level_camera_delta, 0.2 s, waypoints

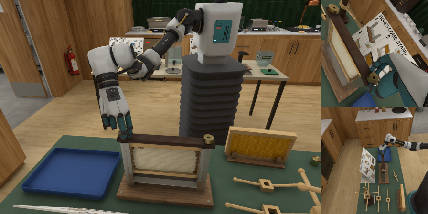R -120 346 456, 0 100 0, 41 0 -91, 33, tips 12 24 124, 24 72 126, 6 71 125, -10 40 59, -22 41 53. Base. Camera 599, -1 50 87, 100 2 0

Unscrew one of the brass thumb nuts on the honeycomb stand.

R500501500500551500509t501495500i500502500m501503500r500499503l500499504 B500500500
